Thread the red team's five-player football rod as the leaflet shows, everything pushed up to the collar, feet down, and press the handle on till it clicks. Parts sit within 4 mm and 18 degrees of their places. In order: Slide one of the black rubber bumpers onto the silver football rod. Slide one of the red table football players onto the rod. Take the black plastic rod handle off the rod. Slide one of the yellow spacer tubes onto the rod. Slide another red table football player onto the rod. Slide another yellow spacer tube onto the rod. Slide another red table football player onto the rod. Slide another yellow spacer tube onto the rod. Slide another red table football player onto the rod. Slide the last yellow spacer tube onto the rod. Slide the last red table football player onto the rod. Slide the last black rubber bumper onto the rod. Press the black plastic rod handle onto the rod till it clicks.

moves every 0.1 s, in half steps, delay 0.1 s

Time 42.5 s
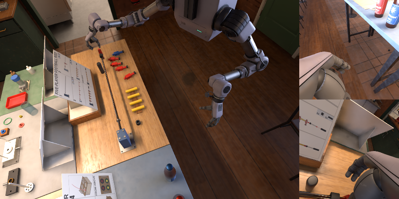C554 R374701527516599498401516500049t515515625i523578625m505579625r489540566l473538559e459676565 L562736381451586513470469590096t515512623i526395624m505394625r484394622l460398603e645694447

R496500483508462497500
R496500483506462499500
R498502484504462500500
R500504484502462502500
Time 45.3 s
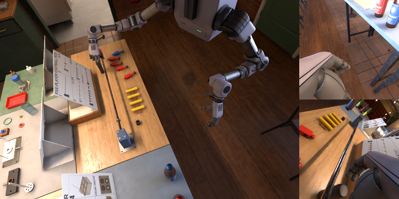C554 R376720510480598496522500402049t515515625i523578625m505579625r489540566l473538559e454676556 L562736381451586513470469590096t515512623i526395624m505394625r484394622l460398603e645694447

R494512497
R490526495
R493532493
R494532497
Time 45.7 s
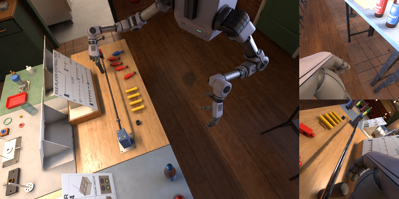C554 R374723509480598496522500402049t515515625i523578625m505579625r489540566l473538559e454676552 L562736381451586513470469590096t515512623i526395624m505394625r484394622l460398603e645694447

R496532500
R498526500
R500514500
hold
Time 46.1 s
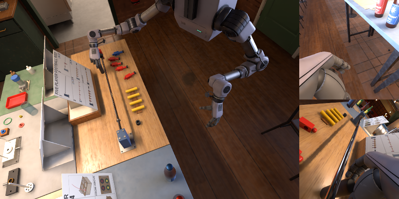C554 R374729509480598496522500402049t515515625i523578625m505579625r489540566l473538559e453677549 L562736381451586513470469590096t515512623i526395624m505394625r484394622l460398603e645694447

R500500500
hold
Rt500502500i500498500m500499500
Rt500506500i500495500m500495500
Rt500509500i499492500m500492500
Rt500511500i499490500m500490500
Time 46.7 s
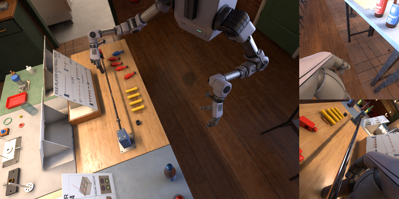C554 R374730509480598496522500402039t515520625i523574625m505574625r489540566l473538559e454677549 L562736381451586513470469590096t515512623i526395624m505394625r484394622l460398603e645694447

Rt500511500i499489500m500489500
Rt500502499i500499500m500499500
Rt501507498i500497499m500500499r500500499l500500499
Rt502515496i500494498m500498498r500500497l500500497
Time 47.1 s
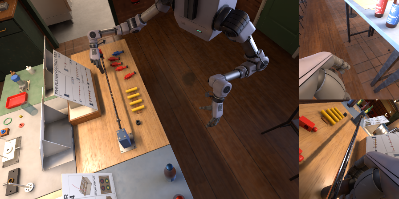C554 R374730509480598496522500402029t514525625i522570626m505568625r489540566l473538559e454677549 L562736381451586513470469590096t515512623i526395624m505394625r484394622l460398603e645694447

R498496500t502517496i499491498m500494498
R494482499500502500500t502517496i499489498m500492498r500500497
R490468503500506500500i499488497r500500497l500500498
R483472512500518500500l500500498
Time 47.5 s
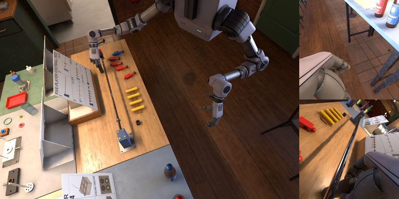C554 R373726509480598496520500402026t515527624i522569626m505567625r489540562l473538556e453676550 L562736381451586513470469590096t515512623i526395624m505394625r484394622l460398603e645694447

R476486520500530500500r500500497l500500498
R474496523500534500500t502517495r500501497l500501498
R472498521498534500500
R470498521500536502500r500501498l500501498
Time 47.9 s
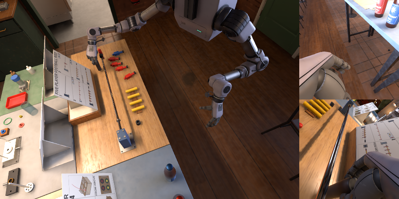C554 R367724514480598501496500400026t515527624i522569626m505567625r488541558l473538553e454676553 L562736381451586513470469590096t515512623i526395624m505394625r484394622l460398603e645694447

R472500523500536502500
R472500523500536500500
R472498523500536500500r500501499l500501499
R470498521500536502500
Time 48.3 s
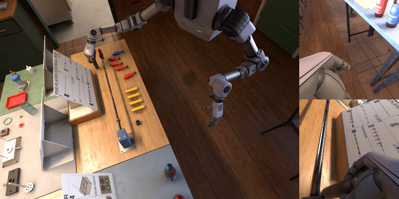C554 R362724518481598506472500404026t515527624i522569626m505567625r488541557l473539552e454676554 L562736381451586513470469590096t515512623i526395624m505394625r484394622l460398603e645694447

R472500523500534502500
R472500521500534500500
R474500520502532500500
R480510514502524500500
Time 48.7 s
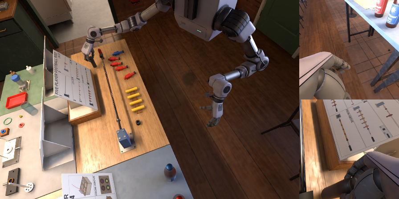C554 R355724524483598510448500414026t515527624i522569626m505567625r488542556l472540551e454676553 L562736381451586513470469590096t515512623i526395624m505394625r484394622l460398603e645694447

R489520509500514500500
R496516504
hold
R500500500502500502500
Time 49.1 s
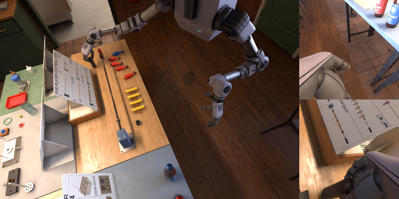C554 R353727525484598512441500419026t515527624i522569626m505567625r488542556l472540551e453677551 L562736381451586513470469590096t515512623i526395624m505394625r484394622l460398603e645694447

hold
hold
R500504500
R498510500
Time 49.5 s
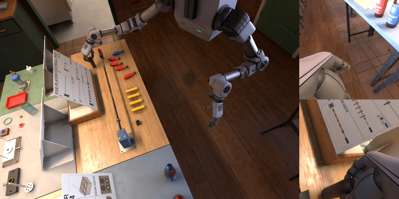C554 R353727525483598513441500420026t515527624i522569626m505567625r488542556l472540551e454677551 L562736381451586513470469590096t515512623i526395624m505394625r484394622l460398603e645694447

R500512500
R500510500
hold
hold
